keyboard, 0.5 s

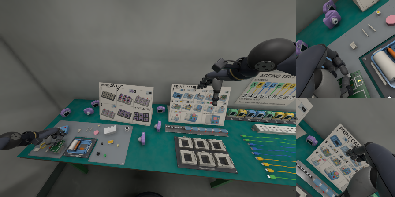R 261 270 347, 0 100 0, -11 0 99, 96, tips 15 -12 123, 21 106 124, 4 106 125, -13 107 122, -28 104 102. L -554 608 305, 9 100 -1, -13 0 -99, 0, tips 17 -36 107, 19 -54 108, 6 -45 63, -10 -43 56, -22 -42 51. Base. Camera 657, 0 65 76, 100 0 0

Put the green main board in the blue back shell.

L> d29 r18 w1 k1 q1
